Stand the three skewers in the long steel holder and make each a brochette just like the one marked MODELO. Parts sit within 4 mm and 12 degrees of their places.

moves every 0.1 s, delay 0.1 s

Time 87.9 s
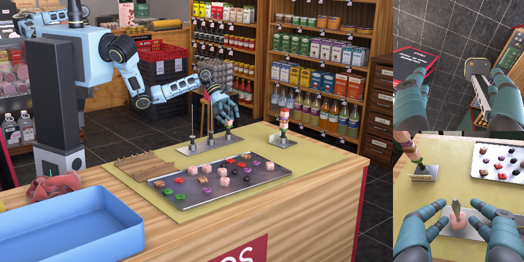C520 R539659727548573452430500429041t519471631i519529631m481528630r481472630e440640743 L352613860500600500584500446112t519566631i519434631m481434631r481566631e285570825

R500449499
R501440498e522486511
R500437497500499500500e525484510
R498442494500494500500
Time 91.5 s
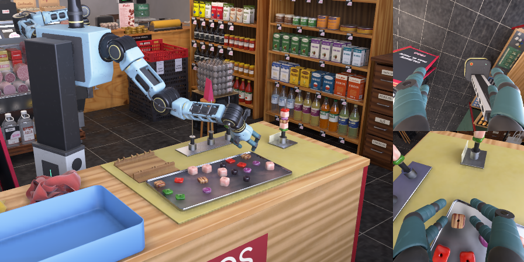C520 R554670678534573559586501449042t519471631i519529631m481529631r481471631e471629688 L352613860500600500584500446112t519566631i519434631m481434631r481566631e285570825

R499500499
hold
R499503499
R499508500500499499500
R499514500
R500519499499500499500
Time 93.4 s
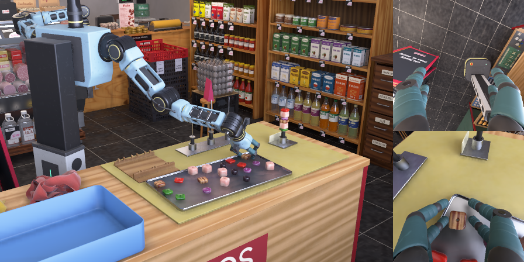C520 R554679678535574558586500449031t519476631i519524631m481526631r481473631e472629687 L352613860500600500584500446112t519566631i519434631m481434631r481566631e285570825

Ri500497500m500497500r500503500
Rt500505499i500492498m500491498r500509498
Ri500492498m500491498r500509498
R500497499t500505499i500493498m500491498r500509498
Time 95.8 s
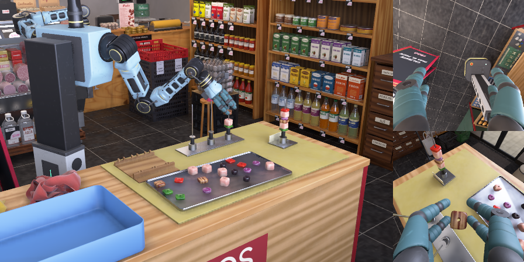C520 R536638702567574493490500400028t519478631i519522631m481523631r481477631e445642736 L352613860500600500584500446112t519566631i519434631m481434631r481566631e285570825

R497481524500522500500m500494498
R498482525500523500500r500506499
R500482526500523500500m500494498
R502481528500523500500
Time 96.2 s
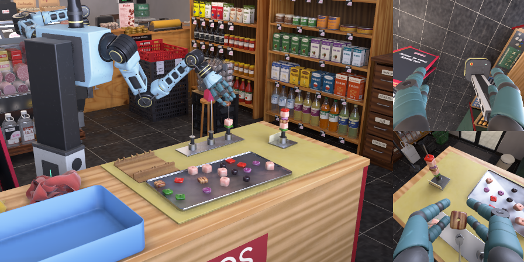C520 R535632711563574475463500407028t519478631i519522631m481522631r481477631e444637745 L352613860500600500584500446112t519566631i519434631m481434631r481566631e285570825

R504481530500523500500
R506482531500522500500r500507498
R508485532500520500500
R509492527499517500500m500494499
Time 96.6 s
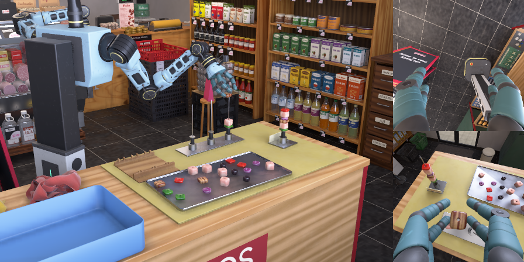C520 R537625722554574460440500420028t519478631i519522631m481523631r481477631e447631753 L352613860500600500584500446112t519566631i519434631m481434631r481566631e285570825

R507500519499513499500
R505505510500508499500r500507498
R502506504501504500500m500493498
R501504501
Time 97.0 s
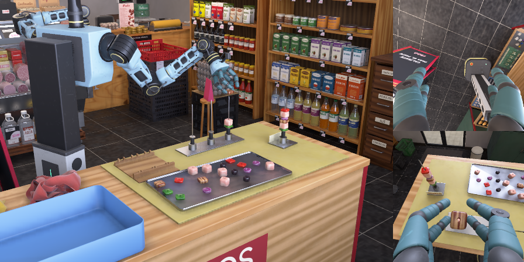C520 R539626727549573453431500428028t519478631i519522631m481523631r481478631e448628755 L352613860500600500584500446112t519566631i519434631m481434631r481566631e285570825

hold
R500500499500500500500
Rm500493498
hold
Rm500492498r500508498
R500503498r500508499
R501510498
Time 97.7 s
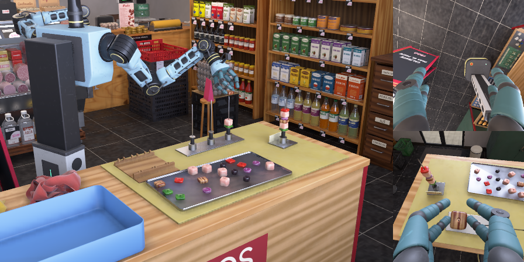C520 R539626728549573453430500428028t519478631i519522631m481523631r481478631e448628755 L352613860500600500584500446112t519566631i519434631m481434631r481566631e285570825

R501516498
R501519498r500508498
R500526498
R500536499
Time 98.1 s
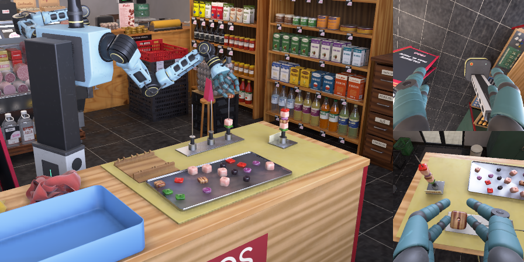C520 R539632727549573452430500428028t519478631i519522631m481523631r481478632e446630753 L352613860500600500584500446112t519566631i519434631m481434631r481566631e285570825

R499547499
R499553499r500508497
R499550499
R499539499
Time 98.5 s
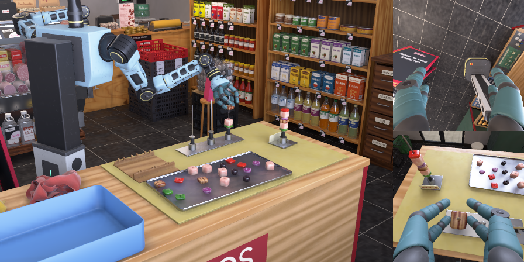C520 R539648727549573452430500428028t519478631i519522631m481523631r481478631e440635750 L352613860500600500584500446112t519566631i519434631m481434631r481566631e285570825

R500524499m500491498
R500512499
hold
hold
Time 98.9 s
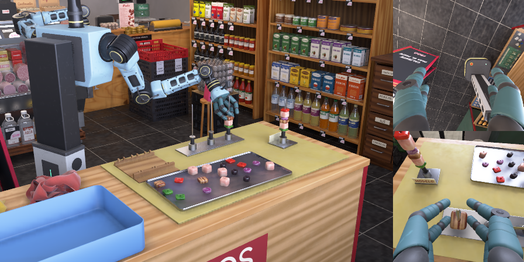C520 R539656727549573452430500428028t519478631i519522631m481522631r481478631e439636749 L352613860500600500584500446112t519566631i519434631m481434631r481566631e285570825

Rr500508498
hold
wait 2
Rt500494500i500506500m500497499r500502499
Rm500498499r500501499
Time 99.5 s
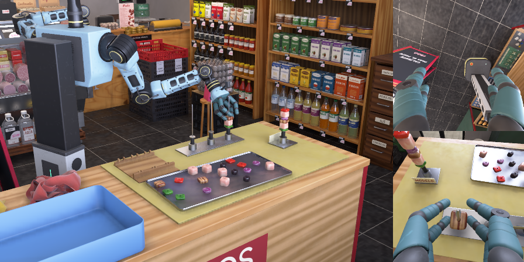C520 R539656727549573453430500428028t519478631i519522631m481522631r481478631e439636749 L352613860500600500584500446112t519566631i519434631m481434631r481566631e285570825

Rm500499499r500501499
R500500498i500502500m500500499r500500499
R500497498m500500499
R500488498m500501499r500499500e504500500
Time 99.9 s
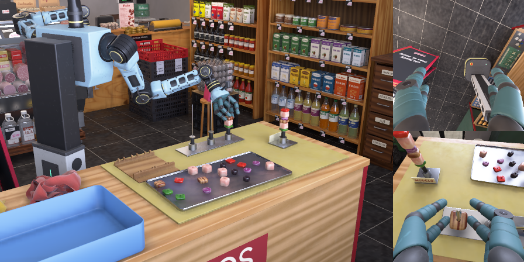C520 R539656727549573453430500428039t519472631i519527631m481524630r481476630e439636749 L352613860500600500584500446112t519566631i519434631m481434631r481566631e285570825

R500475499
R500459499m500502500r500499500
R500447499m500503501r500498501
R500441498r500497501
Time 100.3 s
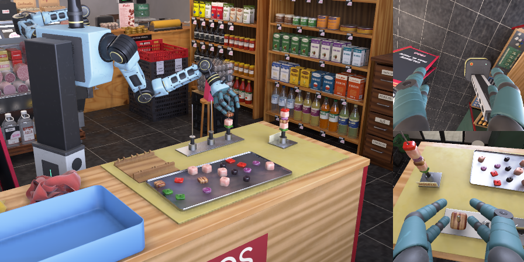C520 R539644727549573453430500428039t519472631i519527631m481526630r481475630e442634751 L352613860500600500584500446112t519566631i519434631m481434631r481566631e285570825

R499444494499499500500
R498456485499497500500
R496471473498494499500
R496489458498490498500
